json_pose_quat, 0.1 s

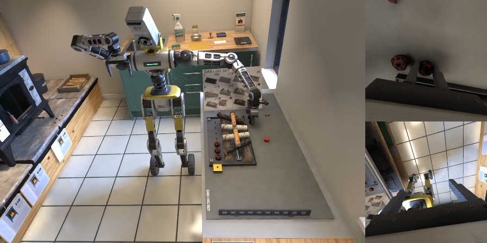R 303 -157 431, 0 0 -100, 0 -100 0, 110. L 293 648 24, 0 0 -100, 100 1 0, 33. Base. Camera 1615 348 1037, -80 -10 -60, -6 99 -9
{"right": {"position": [0.303, -0.157, 0.431], "rotation": [0.000, -1.000, 0.000, 0.000], "gripper": 0.110}, "left": {"position": [0.293, 0.648, 0.024], "rotation": [0.000, -0.705, -0.709, 0.002], "gripper": 0.033}, "base": [0.000, 0.000, 0.000]}

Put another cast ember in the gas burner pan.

{"left": {"position": [0.293, 0.648, 0.028], "rotation": [0.000, -0.705, -0.709, 0.003], "gripper": 0.000}}
